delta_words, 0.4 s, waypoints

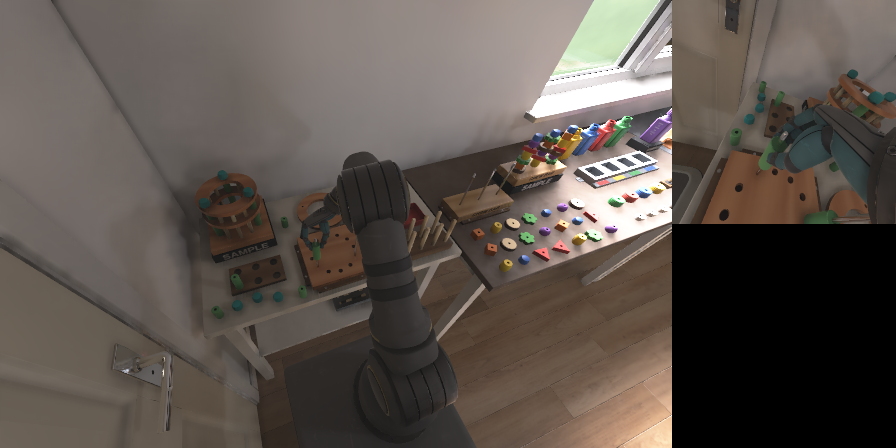R -56 611 441, -1 94 -35, -100 -1 0, 14, tips 13 24 105, 20 51 105, 5 51 105. Base. Camera 743, 0 76 64, 100 0 0

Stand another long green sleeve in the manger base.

R down 52 tipaway 0 close 14t502511497i499492497m500496499 B501500500
